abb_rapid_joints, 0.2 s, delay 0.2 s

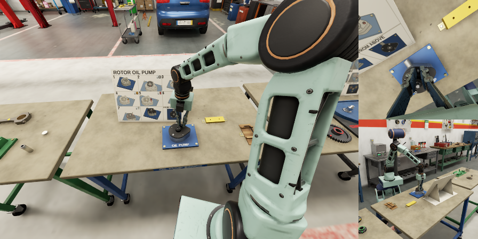R joints -1 27 36 106 -20 53 -132, 433 230 84, 0 -1 -100, -2 -100 1, 14. Torso joints 317. Base. Head 12 48. Camera -3 151 601, 66 14 -74, 21 -98 0
MoveAbsJ [-1.0,27.2,36.3,106.2,-20.0,53.2,-132.5], vmax, fine, tool0;
g_MoveTo 13.7;
Set_torso [316.5];
Set_base [0.0,0.0,0.0];
Set_head [11.9,48.0];

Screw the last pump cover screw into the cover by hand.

MoveAbsJ [3.0,28.7,41.6,106.3,-23.5,54.0,-153.5], vmax, fine, tool0;
Set_base [0.1,0.0,0.0];
Set_head [11.8,47.9];
